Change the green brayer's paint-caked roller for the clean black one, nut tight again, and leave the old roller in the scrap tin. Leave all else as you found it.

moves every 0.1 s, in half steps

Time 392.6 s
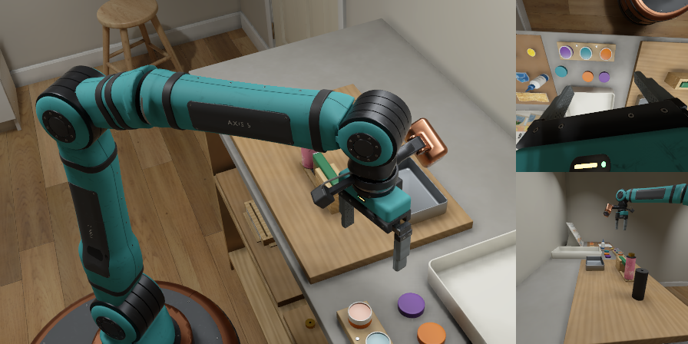C541 R528698436500600500443500582110

R497498501
E494509
E478533
E456567
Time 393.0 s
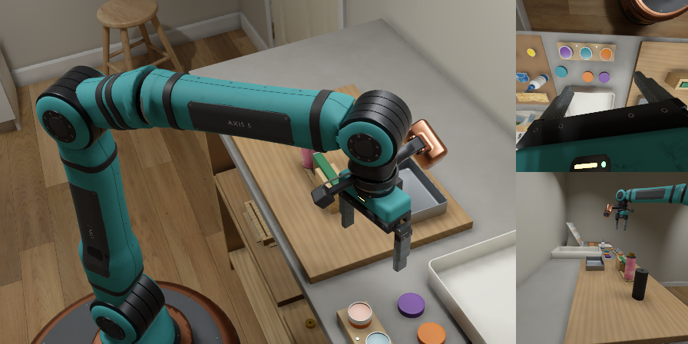C541 R528698436500600500443500582110

E434601
E418625
E412636
E415630
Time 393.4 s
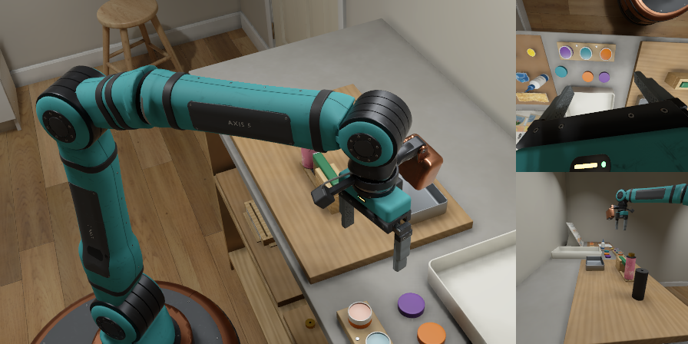C541 R528698436500600500443500582110

E429609
E451574
hold
hold
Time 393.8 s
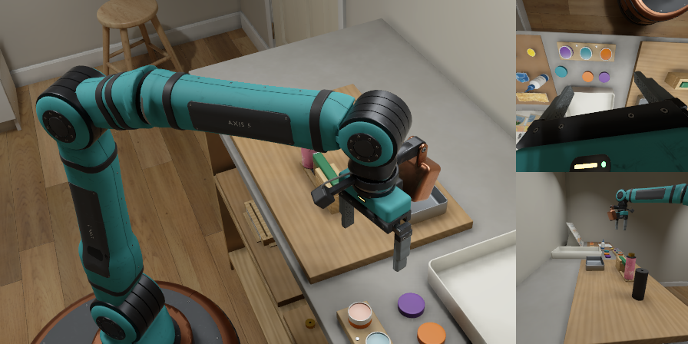C541 R528698436500600500443500582110

hold
hold
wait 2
R497496505500502500500
R492496526500508500500
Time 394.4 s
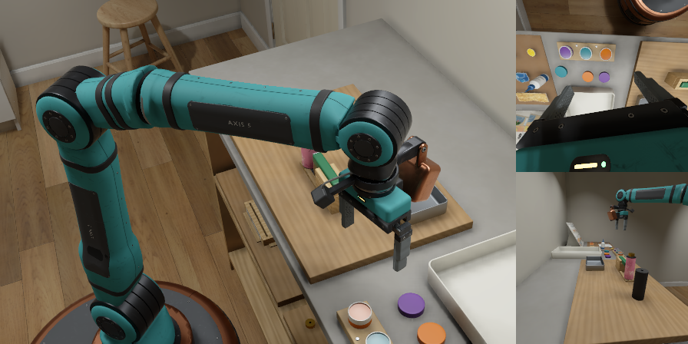C541 R528698436500600500443500582110

R487498554500520500492
R479498592500538500500
R473498620500556500492
R469498638501572498500
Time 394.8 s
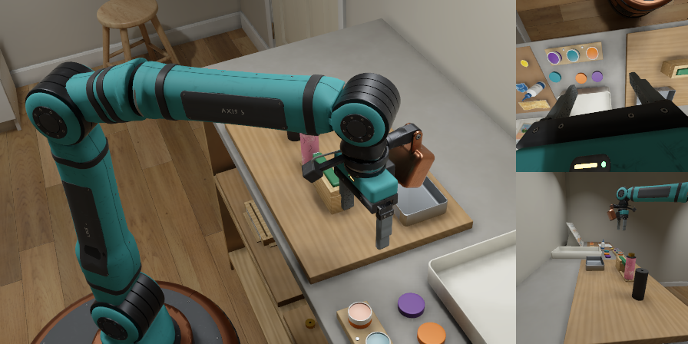C541 R525698450499600500461500592094

R468498643501582498492
R471500644501590498500
R471500643500596500491
R471500642502600500500
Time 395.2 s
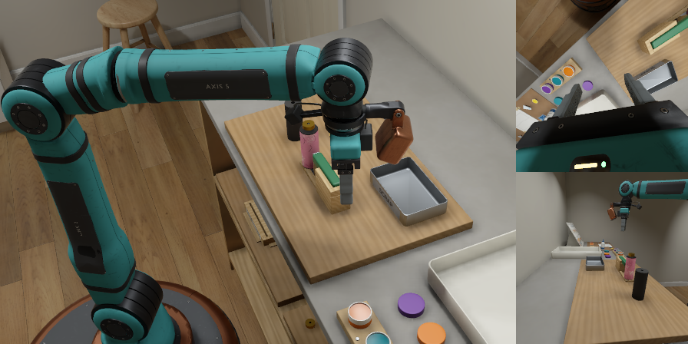C541 R520698476500600499515501599077

R470500640502602500491
R471498635502602499500
R473498632502600499491
R472498632502598499500
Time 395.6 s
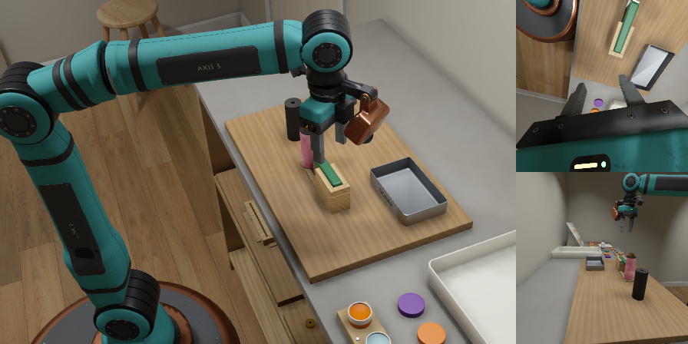C541 R516699500500600499571500571059

R472500636501596499492
R471510637502596501500
R472524639502596501494
R474544631502590501500
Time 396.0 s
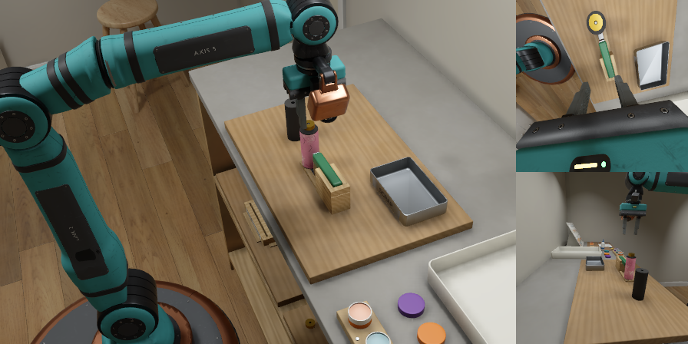C541 R511701525500600499598500518045

R474564621502580500500
R478566597502560500500
R484558572502540500500
R491536540502522500500
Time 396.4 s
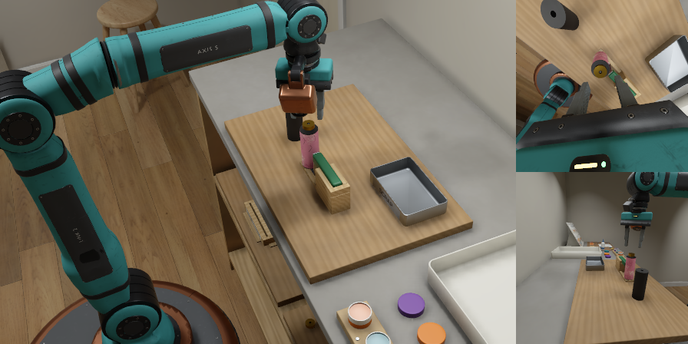C541 R507712543500600499597500477045

R496518517
R497504505
hold
hold
hold
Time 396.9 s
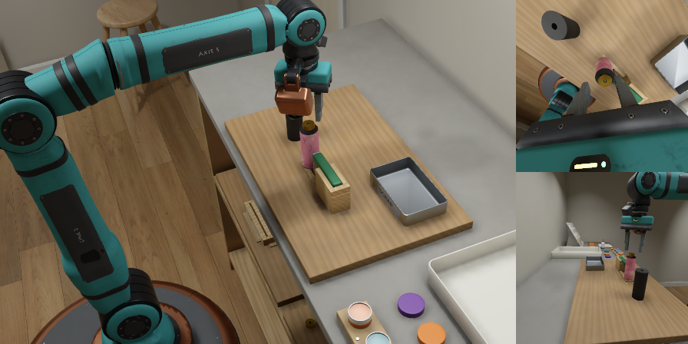C541 R507714546500600500596500473045

hold
hold
R498496499
hold
hold
R498498499
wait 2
R501510496500512500500
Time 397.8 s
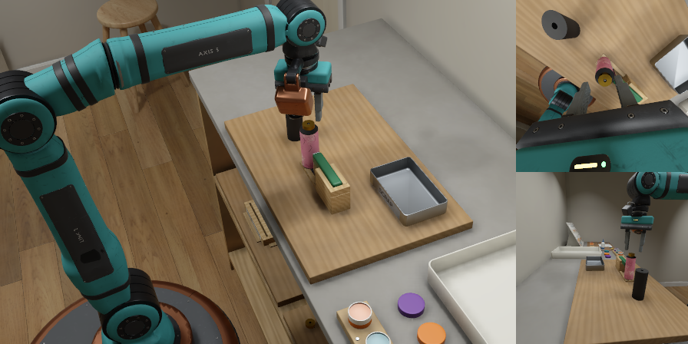C541 R507714546500600500596500473045

R504520493500522500500
R506528492500526500500
R503526497500524500500
R499518498
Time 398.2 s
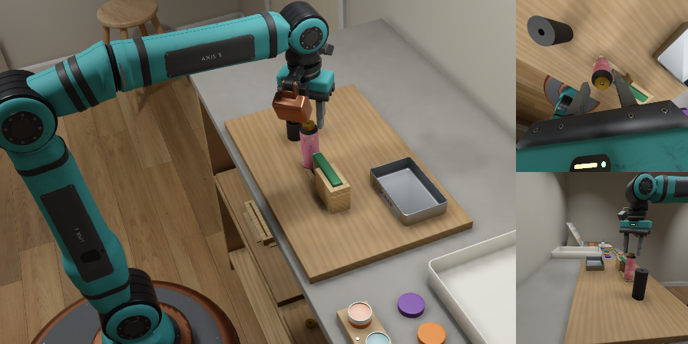C541 R508719545500600500592500460045

hold
hold
R498498501499500498460
R498498501499500498460
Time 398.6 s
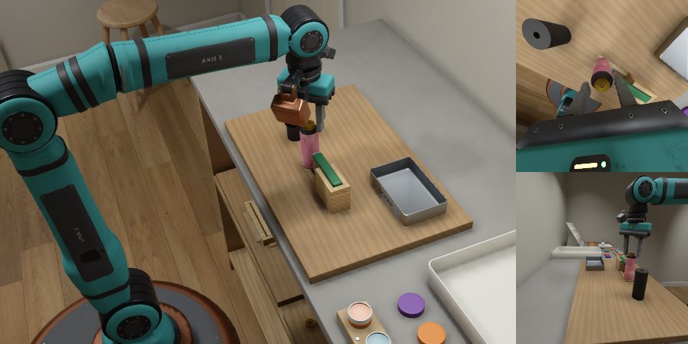C541 R508720545500600500590500457035

R498498501500500500465
hold
hold
hold
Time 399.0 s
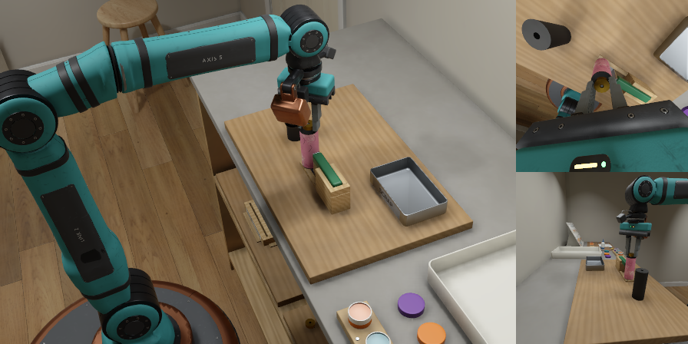C541 R508720545500600500590500457026

R497498499502454499500
R497498499502408499500
R497498499500376500500
R498498500500370500500
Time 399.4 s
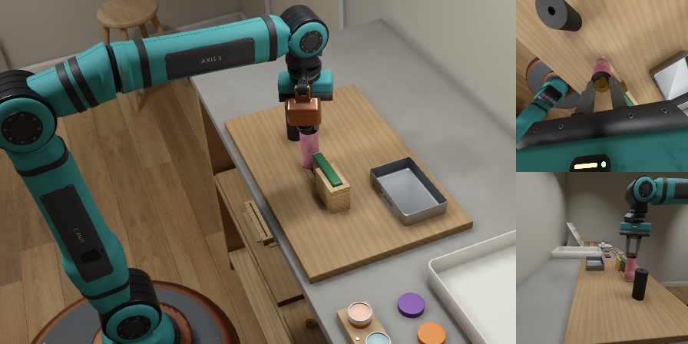C541 R508720545500600500600500500026

R498498500500368500500
R498498500500368500500
R498498499500368500500
R497498500500368500500
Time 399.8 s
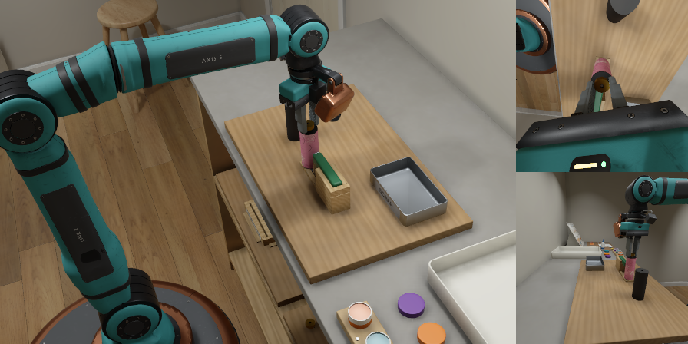C541 R508720545500600500568500574026

R497498500500368500500
R497498499500368500500
R497498499500368500500
R498498498500368500500
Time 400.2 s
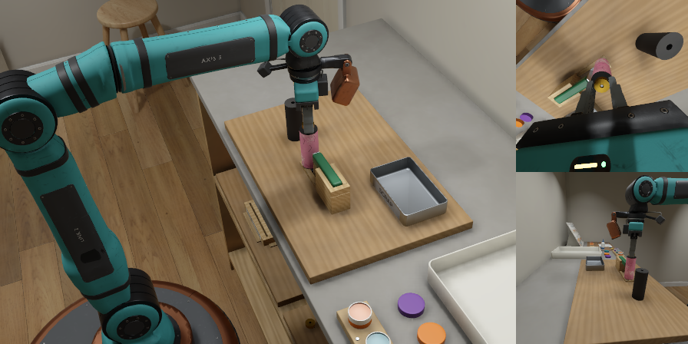C541 R508720545500600500491500600026

R498498498500368500500
R496498499500368500500
R496498498500368500500
R498498499500370500500
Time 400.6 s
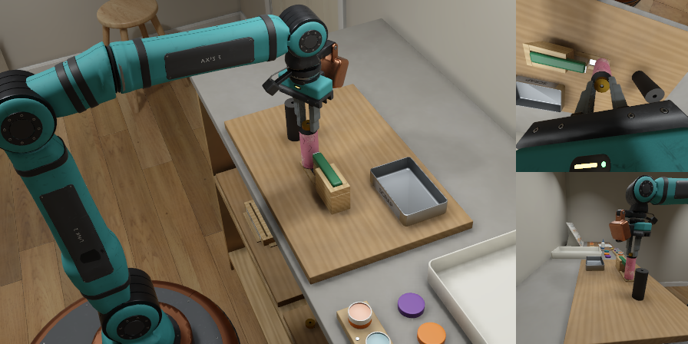C541 R508720545501600500421500561026

R499498498498370501500
R499498498498368501500
R498498499498368500500
R498498498500368500500
